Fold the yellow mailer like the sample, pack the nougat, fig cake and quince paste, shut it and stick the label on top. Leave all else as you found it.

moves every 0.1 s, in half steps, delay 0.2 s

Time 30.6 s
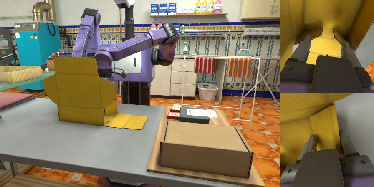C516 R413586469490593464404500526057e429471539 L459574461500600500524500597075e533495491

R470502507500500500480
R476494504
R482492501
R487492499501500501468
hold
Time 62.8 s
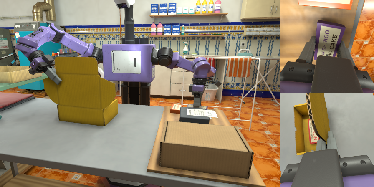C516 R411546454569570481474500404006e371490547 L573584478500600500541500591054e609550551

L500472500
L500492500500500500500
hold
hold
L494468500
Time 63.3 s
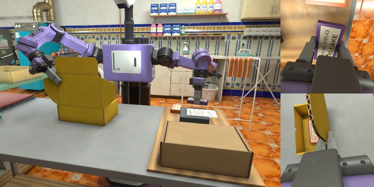C516 R411546454569570481474500404006e371490547 L573578478500600500541500591054e610546550

L486438497500498500500
L456418493
L422426487500496500500
L390452479500496500500
L371476475500494500500
L364494474
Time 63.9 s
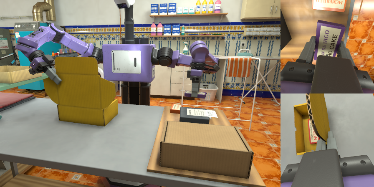C516 R411546454569570481473500404006e371490547 L565565477500600500540500592054e611533540

L362500474499496501500
L362500474499496501500
L362500474500494503500
L362500474
L362500474499496504500
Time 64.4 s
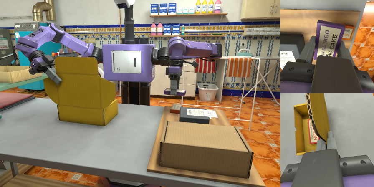C516 R411546454569570481473500404006e371490547 L537564471501600501537499593054e601510520

L362500474497496503500
L360498475497494503500e390448426
L360500478e383460430
L360500481499496501500e382472437
L361500488499496501500e377478447
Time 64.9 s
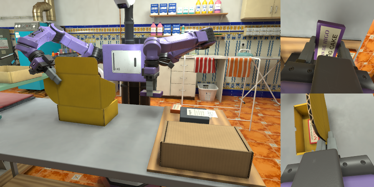C516 R411546454569570481473500404006e371490547 L507564466500600501533499594054e578495503

L360500495499496501500e377484455
L359500502499496501500
L359502508499496501500
L360502512499496501500
L361502513499496501500e376506491
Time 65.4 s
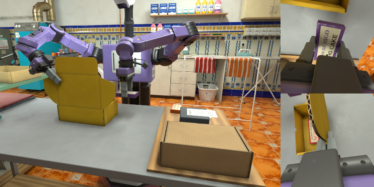C516 R411546454569570481473500404006e371490547 L478564465501600501531499595054e551491494

L361502516499496501500e376516496
L364508516499496501500
L375528513499496501500
L395556511
L432588505
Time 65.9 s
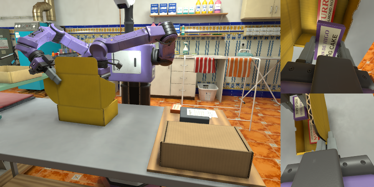C516 R411546454569570481473500404006e371490547 L446566469501600501528499596054e524494494

L467608501e463558488
L493602496
L501582496
L503548497499498501500
L501522499499498501515
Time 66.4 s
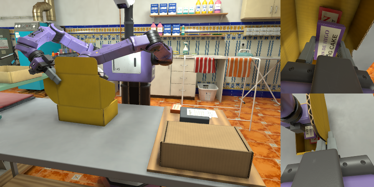C516 R411546454569570481473500404006e370490547 L437584470500600501527499596054e514505492

hold
hold
hold
hold
hold
L504470501
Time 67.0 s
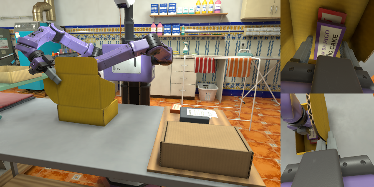C516 R411546454569570481473500404006e370490547 L437588470500600500526500597069e514506492

L510436501
L518400502e530450507
L528388500500496500500e538444510
L554402498501484499500e558444507
L584428491503470497500
L605458487503460497500
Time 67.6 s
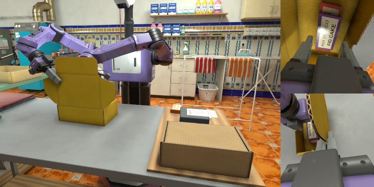C516 R411546454569570481474500404006e371490547 L440572470499600500525501597069e520496494

L615480485503456497500
L619490484501454496500e593468509
L619494484501454496500e593476512
L619496484501452496500
L617496485503452497500
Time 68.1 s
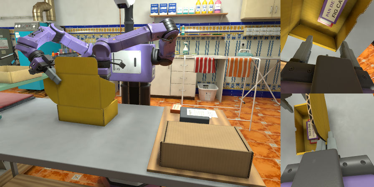C516 R411546454569570481474500404006e371490547 L462564467501600501497499600069e540488495

L617496491503452497500
L616496498503454497500e587486532
L616498506501454496500e587488535
L616498515503454494500e587492540
L614500522503454494500
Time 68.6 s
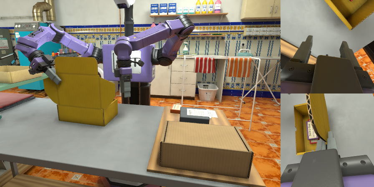C516 R411546454569570481474500404006e371490547 L486563465501600502463498593069e559484501

L613500532503452497500
L611502536503452497500
L613500540503452497500e590508566
L613502540503454494500e589516567
L613500540503454494500e590528571
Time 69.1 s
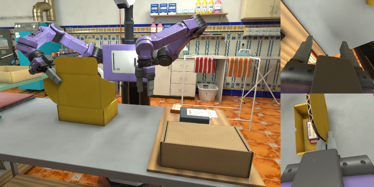C516 R411546454569570481474500404006e371490547 L513563471502600505432498573069e578483513

L613502540503454494500e599556569
L610506540503454497500e606594567
L607520540503456497500e607642560
L599536537503458497500e593684554
L580550530503466494500
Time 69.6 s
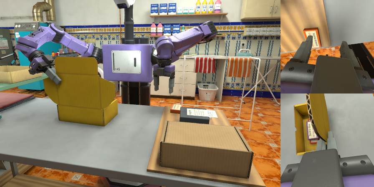C516 R411546454569570481474500404006e371490547 L536564479502600507412498547069e600498527

L559552523501474496500
L535538513
L518522507
hold
hold
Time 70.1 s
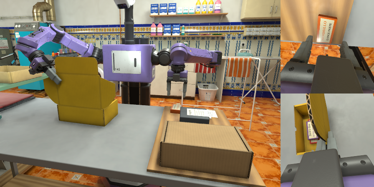C516 R411546454569570481474500404006e371491547 L547572483501600508405499531069e609532534

hold
L500522500e501492501
L500546500501500499497e503500506
L500572503e504506510
L500578503500500500496e501506507
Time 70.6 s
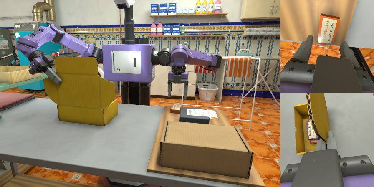C516 R411546454569570481473500404006e371491547 L548575484503600508405500531068e609531534

L500574503499500501496e501500507
L500558500e501496504
L500534500e500500503
L500516500
hold
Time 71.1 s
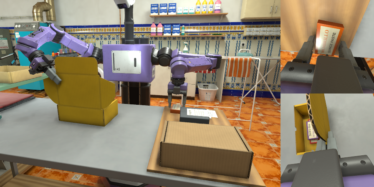C516 R411546454569570481473500404006e371490547 L548589484502600508405500531062e609531535

L500500500500500500496
hold
L500500500500500500496
hold
L500500500500500500496
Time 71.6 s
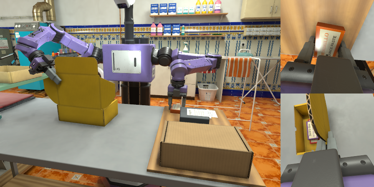C516 R411546454569570481473500404006e370490547 L548590484502600508405500531055e609531535

hold
L500496500500500500496
L500476500
L500452500
L500432500
L499430501
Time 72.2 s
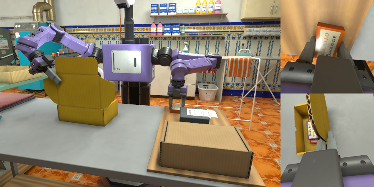C516 R411546454569570481473500404006e370490547 L548588484502600508405500531054e609532535

L499448501
hold
hold
hold
hold
